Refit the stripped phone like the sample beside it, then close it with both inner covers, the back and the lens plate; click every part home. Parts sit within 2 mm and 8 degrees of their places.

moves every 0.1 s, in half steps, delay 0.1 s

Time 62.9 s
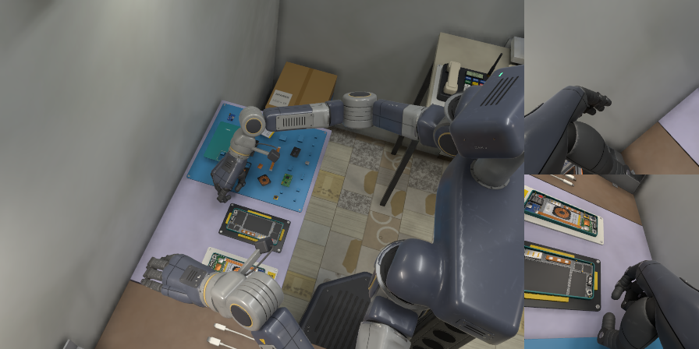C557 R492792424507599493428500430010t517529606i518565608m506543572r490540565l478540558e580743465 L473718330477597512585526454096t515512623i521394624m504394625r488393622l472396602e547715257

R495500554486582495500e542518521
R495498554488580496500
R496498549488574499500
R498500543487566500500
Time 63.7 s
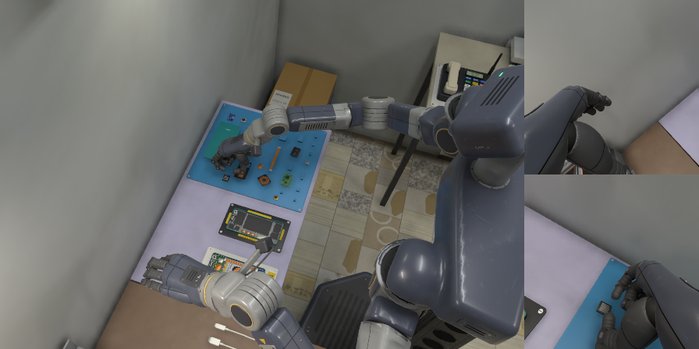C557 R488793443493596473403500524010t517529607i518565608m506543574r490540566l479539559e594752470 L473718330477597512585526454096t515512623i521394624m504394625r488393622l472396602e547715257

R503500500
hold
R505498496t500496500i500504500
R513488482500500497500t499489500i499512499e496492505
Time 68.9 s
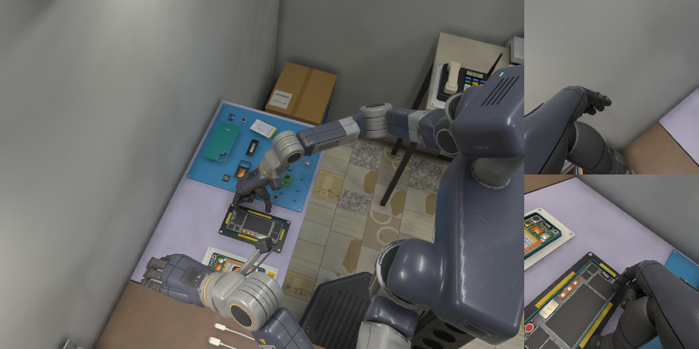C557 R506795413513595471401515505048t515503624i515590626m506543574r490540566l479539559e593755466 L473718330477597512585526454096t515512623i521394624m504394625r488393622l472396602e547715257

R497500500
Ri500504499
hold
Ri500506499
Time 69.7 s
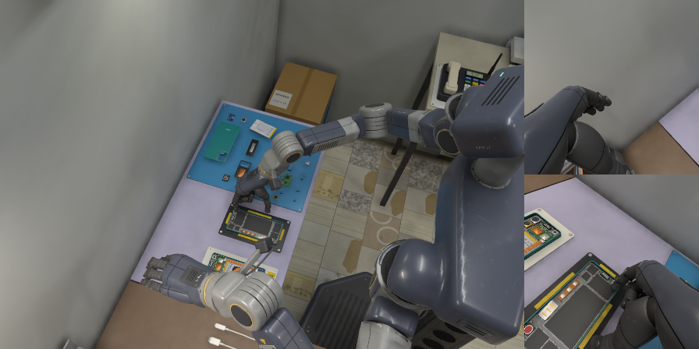C557 R506795413513595472401515505048t515503624i515589625m506543574r490540566l479539559e593755466 L473718330477597512585526454096t515512623i521394624m504394625r488393622l472396602e547715257

R504490501i499506500
R502484501500502500500i499505500
R496476502500514500500
R493476502500528500500i500497500
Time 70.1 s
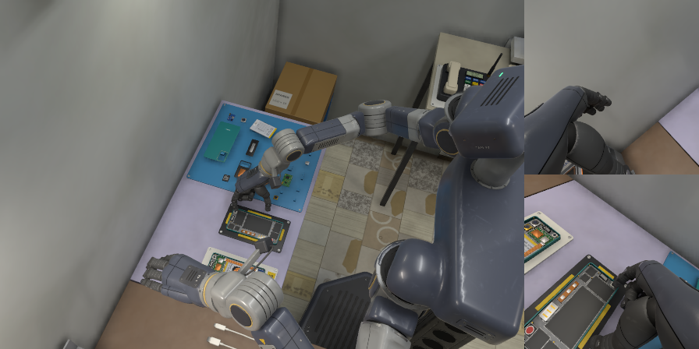C557 R506793414513595471401515507051t515503624i515595625m506543574r490540566l479539559e592754467 L473718330477597512585526454096t515512623i521394624m504394625r488393622l472396602e547715257

R493486502500532500500i501495500
R494496501500530500500
R497498500500520500500
hold
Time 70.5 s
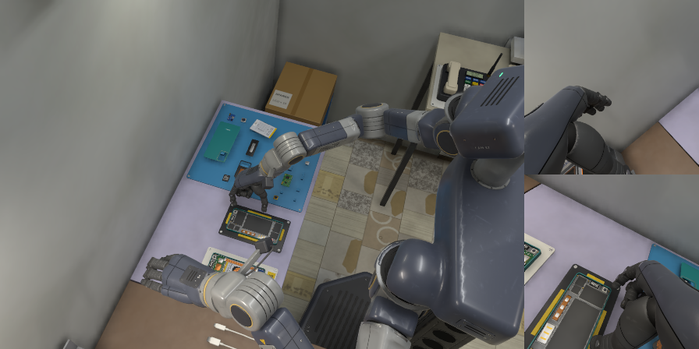C557 R504790414506595469406516529049t515503624i515591625m506543574r490540566l479539559e591754465 L473718330477597512585526454096t515512623i521394624m504394625r488393622l472396602e547715257

hold
R503500502
Rt500501499i499497497
R498500509t501507494i501487483
R494500518500500503500t501511484i501488483
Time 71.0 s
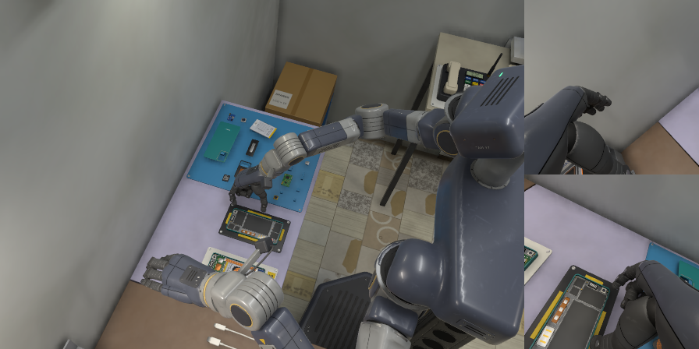C557 R503790414506595469406516530048t515503624i515590625m506543574r490540566l479539559e590754465 L473718330477597512585526454096t515512623i521394624m504394625r488393622l472396602e547715257

R487498530502498504500t500510484i501491488
R484498538502498507500t500509488i501491497e505490514
R479498544502498507500t501510495i501488499
R479498549502498507500t501510499i501495500
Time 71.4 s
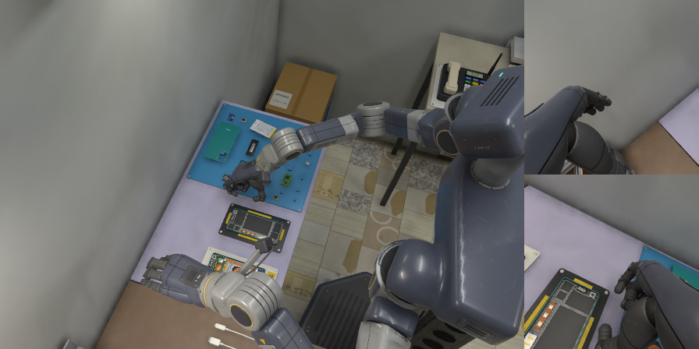C557 R500790420503595470405513530027t516516608i516574608m506543574r490540566l479539559e591753467 L473718330477597512585526454096t515512623i521394624m504394625r488393622l472396602e547715257

R479498549501498508500t501508500i500498500
R479498549501498508500t499499499i500499499m500500499l500500499
R479498549501498508500t499496500i500497500m499500500l500500501
R479500549502498507500t500501500
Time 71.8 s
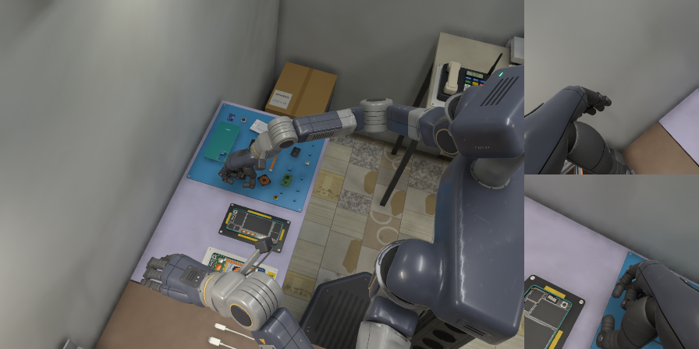C557 R495790431499596472404507528014t517526607i517568608m506543574r490540566l479539559e593752469 L473718330477597512585526454096t515512623i521394624m504394625r488393622l472396602e547715257

R479504544502498507500t501503500m500500501l500500501
R483508537502500507500t501504500e501494506
R489514529502500507500t500500499i500498499l500500499
R493514520t500502499i501496498m500500498r500500498l500500498
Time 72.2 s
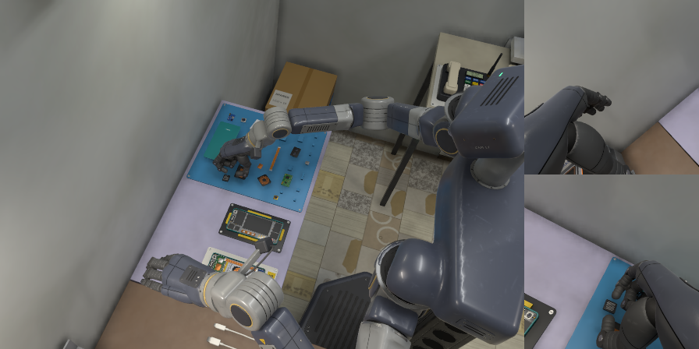C557 R490791440494596473404502527013t517526606i517565608m506543574r490540566l479539560e593751470 L473718330477597512585526454096t515512623i521394624m504394625r488393622l472396602e547715257

R497510510t500500499i500499500m500501500r500500501l501500500
Rt500503500i500498500m500500498r500500499l500500499
Rt500501501i499502501m500500501r500500501l500500501
Rm500500501
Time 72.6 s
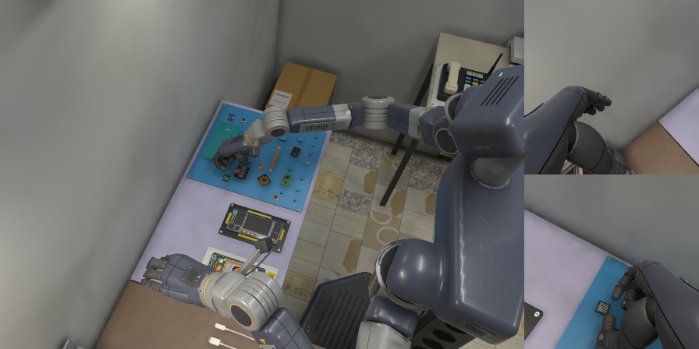C557 R488794443493596474404500527010t517528606i518563607m506543573r490540565l479539559e594751470 L473718330477597512585526454096t515512623i521394624m504394625r488393622l472396602e547715257

hold
Ri500501500
R498508499
R490522497
R488530496500498500500
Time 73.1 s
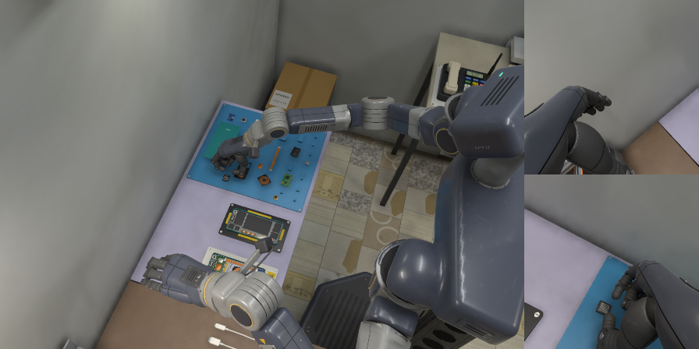C557 R487795443493596474404500527010t517529607i518565608m506543574r490540566l479539560e593752470 L473718330477597512585526454096t515512623i521394624m504394625r488393622l472396602e547715257

R494530498
R500524500
R503516502
hold
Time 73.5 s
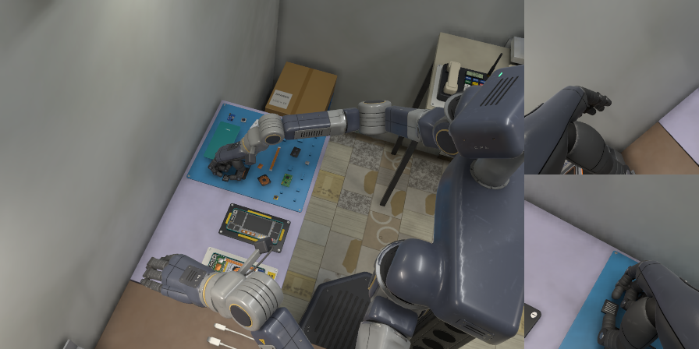C557 R486801443494596474403501526010t517529607i518565608m506543574r490540566l479539560e592753467 L473718330477597512585526454096t515512623i521394624m504394625r488393622l472396602e547715257

hold
R502500501t500504500i500496500
Rt501505500i501495500
Ri501495500
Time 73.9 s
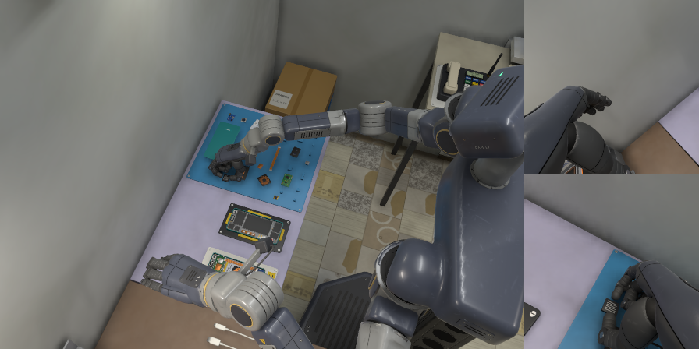C557 R486802443493596474403500526008t517530607i518563608m506543574r490540566l479539560e592753467 L473718330477597512585526454096t515512623i521394624m504394625r488393622l472396602e547715257

Ri500495500
Rt500499499i500498499
Rt500502498i500496498m500500497r500500498l500500497
Rr500500497l501500497
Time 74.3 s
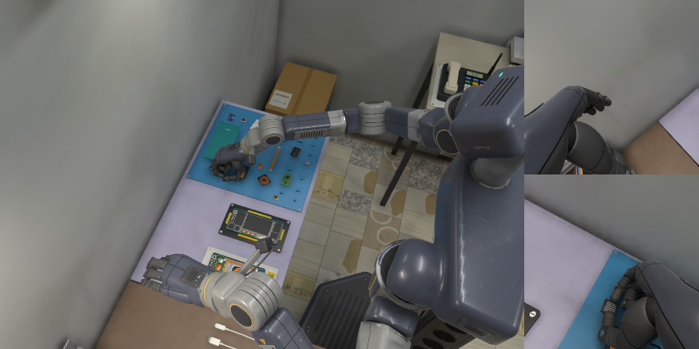C557 R486802443493596474403500526006t518531607i518561608m506543574r490540566l479539560e592753467 L473718330477597512585526454096t515512623i521394624m504394625r488393622l472396602e547715257

R503492500t500505498i501496498m500500497
R503484500m500500497r500500497l501501497
R502478501m500500497r500500497
R502476501m500500497l500500498
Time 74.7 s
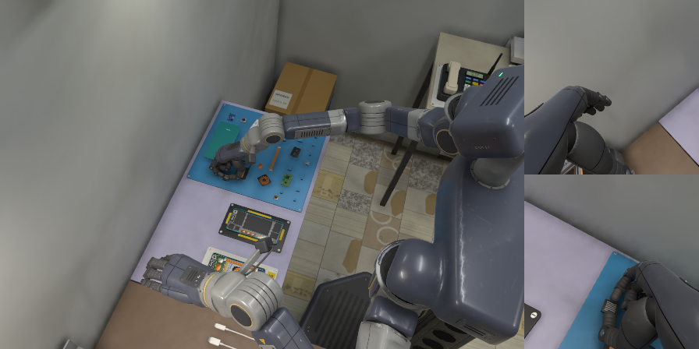C557 R486800443493596474403500526006t518531607i518561608m506544570r491540562l479540556e592753467 L473718330477597512585526454096t515512623i521394624m504394625r488393622l472396602e547715257

R504480501m500500497r499500497l500500498
R504488501
R502494501m500500497r500501498
Rm500501498l500501499
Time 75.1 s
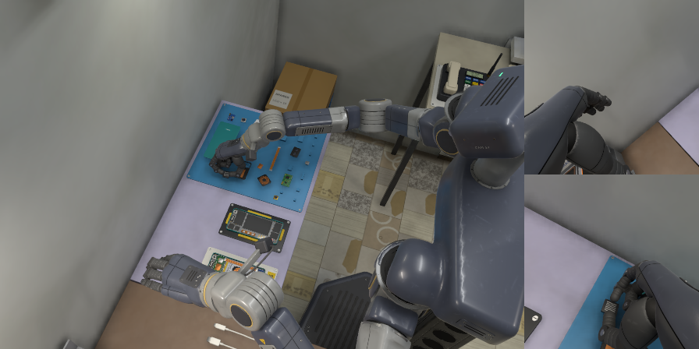C557 R486797443493596474403500526006t518531607i518561608m506544566r490540559l479540553e592752468 L473718330477597512585526454096t515512623i521394624m504394625r488393622l472396602e547715257

hold
Rr499501499
R505496496499498502500e499494504
R514488485499488502500
R523482472500474500500
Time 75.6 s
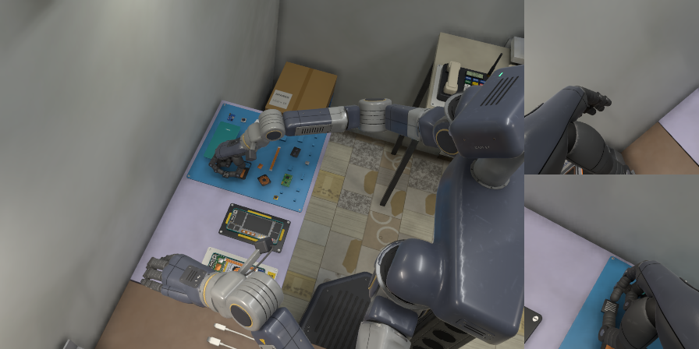C557 R486796442493596473403500525006t518531607i518561608m506545565r490542558l478541552e592751469 L473718330477597512585526454096t515512623i521394624m504394625r488393622l472396602e547715257

R537488453500456500500
R549494437500442500500
R558498426500432500500
R561498421500428500500e494496501
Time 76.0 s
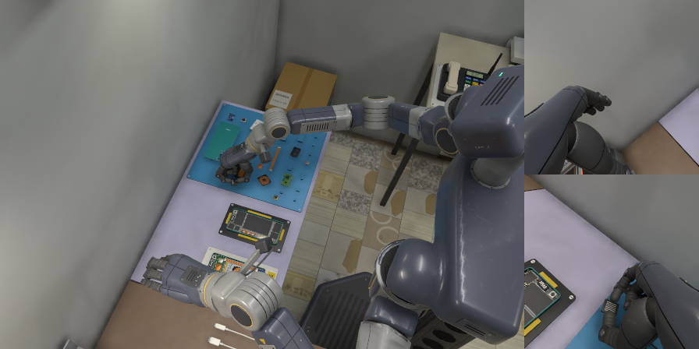C557 R494794432502596473400500494006t518531607i518561608m506545565r490542558l478541552e594751470 L473718330477597512585526454096t515512623i521394624m504394625r488393622l472396602e547715257

R562498419498426499500e485494496
R564500418498424499500e476496489
R562500417500424500500e468494483
R561498418500426500500e461492479
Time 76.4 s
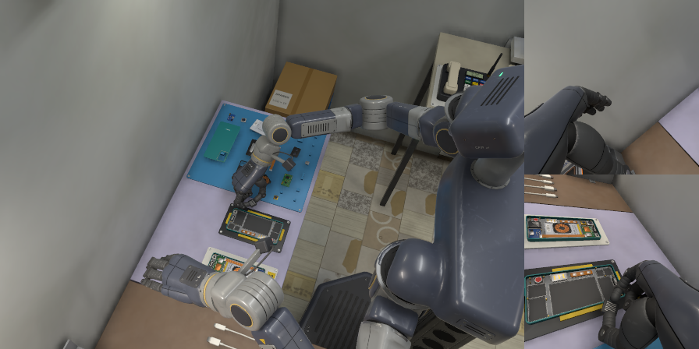C557 R508794414516596478419500442006t518531607i518561608m506545565r490542558l478541552e592751469 L473718330477597512585526454096t515512623i521394624m504394625r488393622l472396602e547715257

R556500427498434499500e461492476
R547504440498446499500
R534514458500462500500
R522524474500476500500
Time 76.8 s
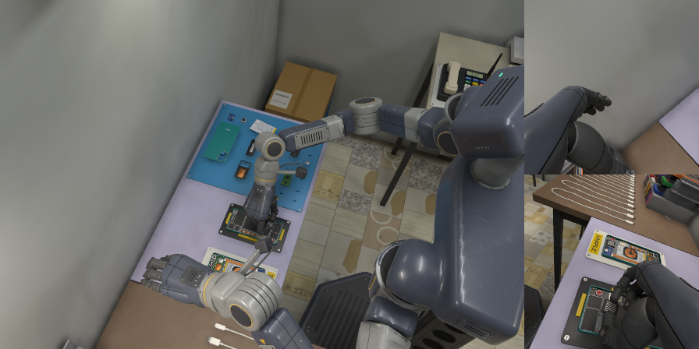C557 R519794400524596487453500412006t518531607i518561608m506545565r490542558l478541552e584749464 L473718330477597512585526454096t515512623i521394624m504394625r488393622l472396602e547715257

R511524488
R504518498
R503508502500500500500
hold
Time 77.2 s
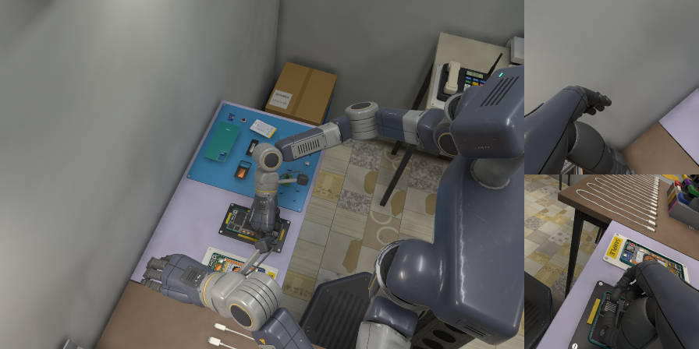C557 R522799395526596491467500406006t518531607i518561608m506545565r490542558l478541552e583751461 L473718330477597512585526454096t515512623i521394624m504394625r488393622l472396602e547715257

hold
hold
R500504500
R498508499
hold
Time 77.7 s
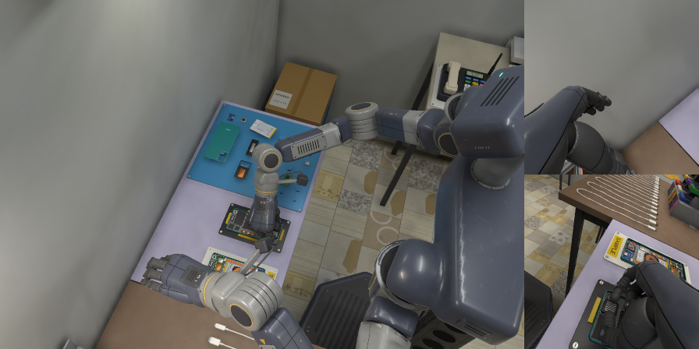C557 R522800395526596491467500406006t518531607i518561608m506545565r490542558l478541552e583751461 L473718330477597512585526454096t515512623i521394624m504394625r488393622l472396602e547715257

Rt500503498i500497498
Rt500501500i500499500
Rt500499500i500501500
Rt500497500i500502500
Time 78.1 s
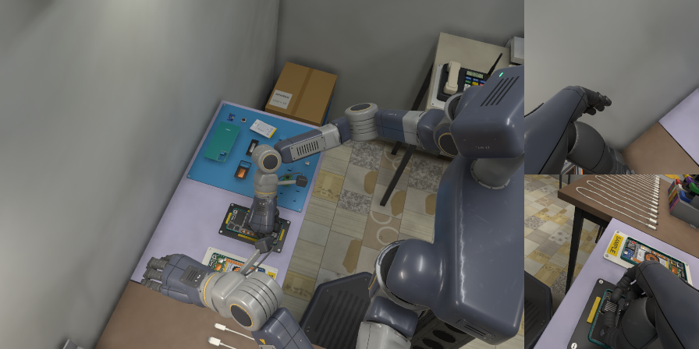C557 R522801395526596491467500406006t518531607i518561608m506545565r490542558l478541552e582751461 L473718330477597512585526454096t515512623i521394624m504394625r488393622l472396602e547715257

Rt500496500i500504500
Rt500498500
hold
hold
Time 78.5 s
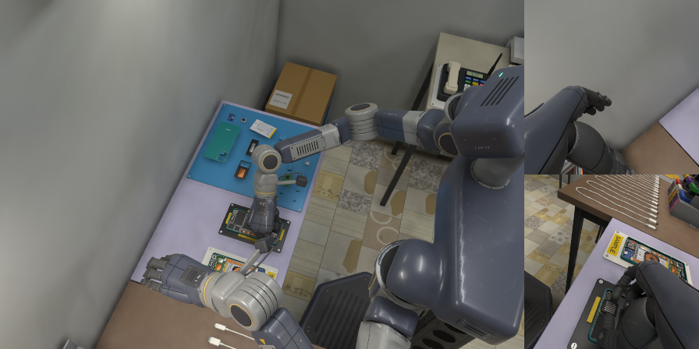C557 R522801395526596491467500406011t517528607i518564608m506545565r490542558l478541552e582751461 L473718330477597512585526454096t515512623i521394624m504394625r488393622l472396602e547715257

Ri500501500
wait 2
R503492502i499501501
R502482504500502500500t500499500i499502501
R498472516499508502500m500499503r500500502l500500502
R492468534499514502500i500501500m500499506r501498503l500500503
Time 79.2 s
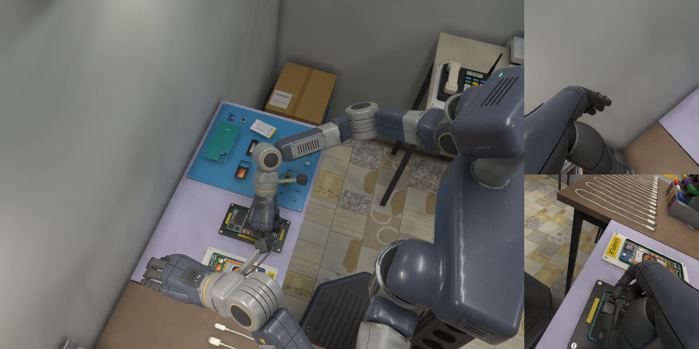C557 R522799395526596491467500406012t518528607i517566608m506545565r490542558l478541552e582751461 L473718330477597512585526454096t515512623i521394624m504394625r488393622l472396602e547715257

R484466558500526500500i500500499m500499507r500499506l500499503e519486532
R476468582500536500500m500500506l500500503e530486537
R470478600500544500500r500500504l500500502e539494534
R467492612500550500500l500500502e540498530
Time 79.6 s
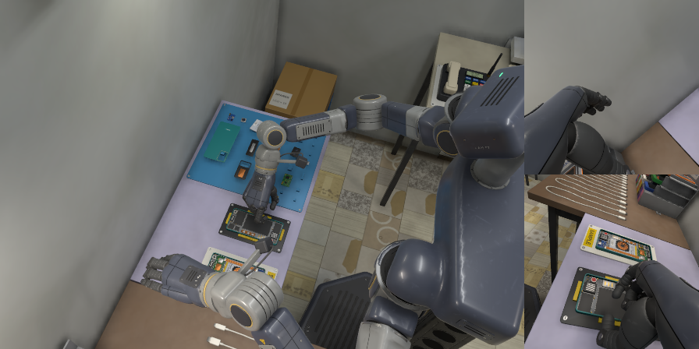C557 R517791410523596485446500416012t518527607i517566608m506543573r490540563l478540556e588749468 L473718330477597512585526454096t515512623i521394624m504394625r488393622l472396602e547715257

R466500617500552500500m500500501r500500502e538498526
R466498617500554500500
R466498617500554500500l501499502
R467500615502552501500
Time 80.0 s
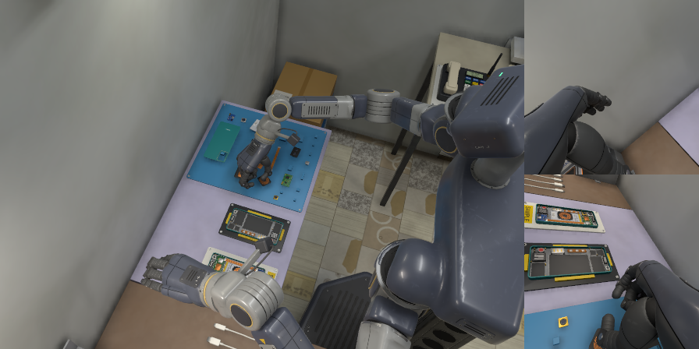C557 R508791436515596476417500445012t518527607i517567608m506543574r490540566l478540558e597748474 L473718330477597512585526454096t515512623i521394624m504394625r488393622l472396602e547715257

R467500615502552501500l501499501
R467500615500552500500e505484514
R467498615500552500500
R467498615502552501500
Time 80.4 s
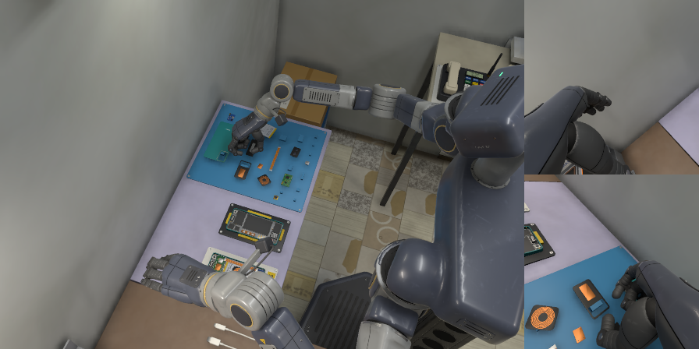C557 R500791462505596472402500482012t518527607i517567608m506543574r490540566l479539559e600747477 L473718330477597512585526454096t515512623i521394624m504394625r488393622l472396602e547715257

R465500614502552501500
R465500611502552501500
R469502602502548501500
R473504590501542498500e466472499
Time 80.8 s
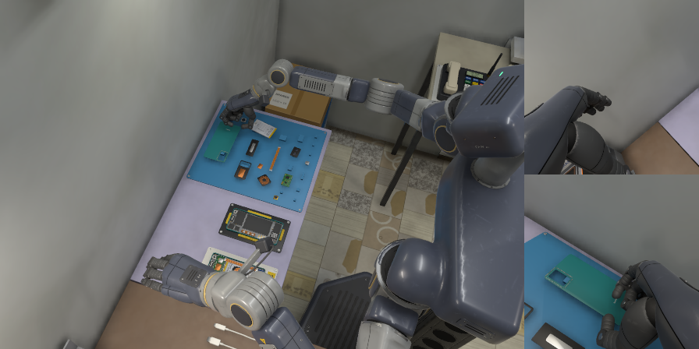C557 R492791487494596473402500522012t518527607i517567608m506543574r490540566l479539559e597743478 L473718330477597512585526454096t515512623i521394624m504394625r488393622l472396602e547715257

R480510567501532498500e468476496
R485512544502522501500
R494508521502512501500
hold
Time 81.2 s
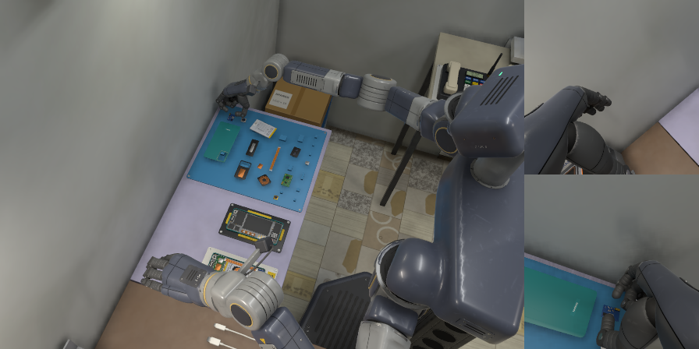C557 R487794500489596474409501542012t518527607i517567608m506543574r490540566l479539559e591739477 L473718330477597512585526454096t515512623i521394624m504394625r488393622l472396602e547715257

hold
hold
R501500498
hold
R500508503500508500500t500499500i500501500
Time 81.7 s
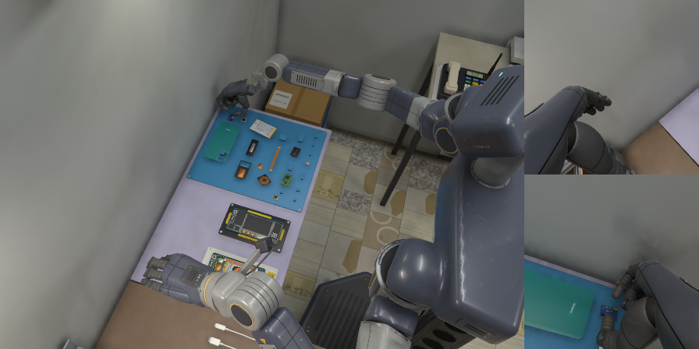C557 R487794501488596475410500543012t518527607i517567608m506543574r490540566l479539559e591739477 L473718330477597512585526454096t515512623i521394624m504394625r488393622l472396602e547715257

R501526508500522500500
R501536508502524501500
R500532503
R502524501500504500500
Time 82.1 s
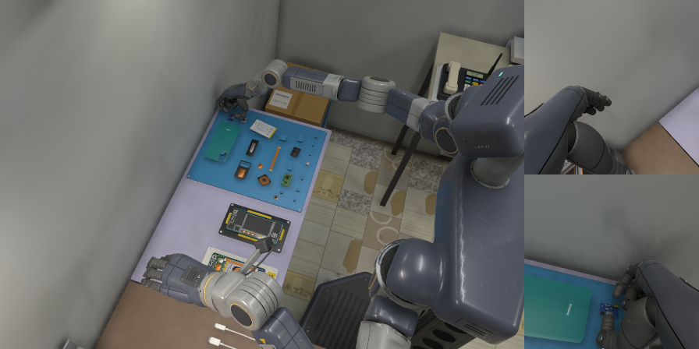C557 R487799502485596477416500554014t518526607i517567608m506543574r490540566l479539559e591741476 L473718330477597512585526454096t515512623i521394624m504394625r488393622l472396602e547715257

R503514500
R503506500
R503504500
Rt499500500
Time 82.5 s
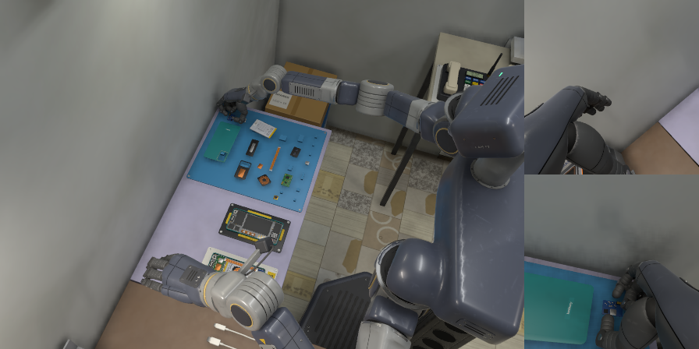C557 R486802502485596477417500556014t518526607i517568608m506543574r490540566l479539559e590742475 L473718330477597512585526454096t515512623i521394624m504394625r488393622l472396602e547715257

hold
Rt499505500i500496500
Ri500495500
hold
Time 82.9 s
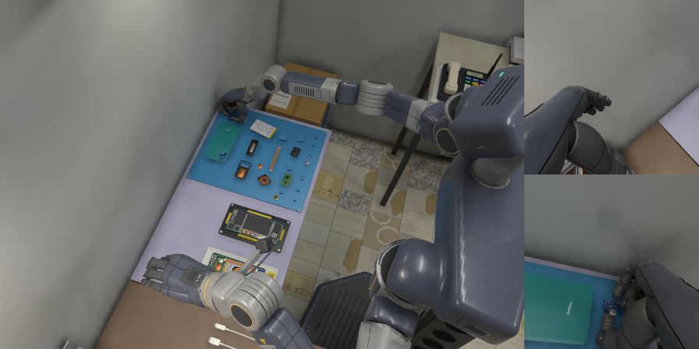C557 R486802502485596477417500556013t518527606i517567608m506543574r490540566l479539559e589741475 L473718330477597512585526454096t515512623i521394624m504394625r488393622l472396602e547715257

Ri500495500
Ri501495500
Rt500503500i501495500
Rt499500499i500499499
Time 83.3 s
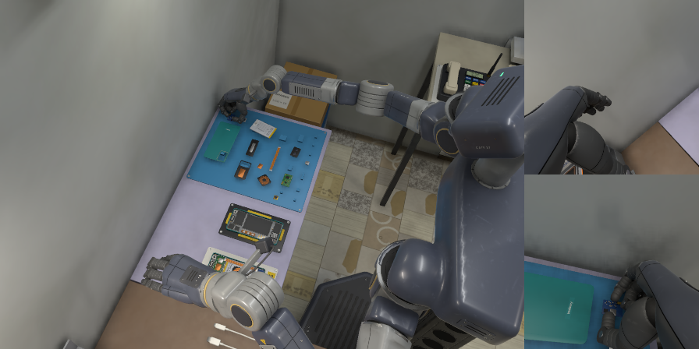C557 R486802502485596477417500556007t518530607i518561608m506543574r490540566l479539559e590742475 L473718330477597512585526454096t515512623i521394624m504394625r488393622l472396602e547715257

Rt499503498i500497498m500500497r500500498l500500498
Rr500500497
R504496501t500504498i501495498m500500497l501500497
R504488501m500500497r500500497
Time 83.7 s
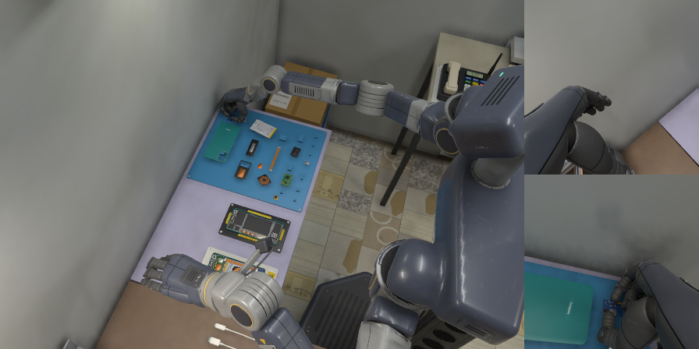C557 R486802502485596477417500556007t518531606i518562608m506543571r490540564l479539558e590742475 L473718330477597512585526454096t515512623i521394624m504394625r488393622l472396602e547715257

R503480500t500502499m500500497r500500497l501501498
R503476500i501496499m500500497l500500498
R503478500r500501498l500501498
R503486500
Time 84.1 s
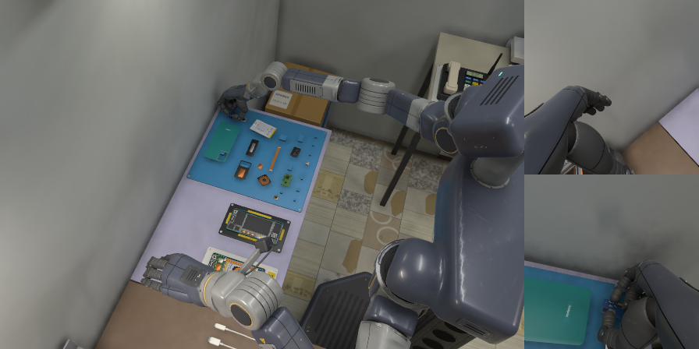C557 R487799502485596477417500556006t518531607i518561608m507543568r490540561l479540555e591741476 L473718330477597512585526454096t515512623i521394624m504394625r488393622l472396602e547715257

Ri500496498l500501500
R503498500
hold
hold
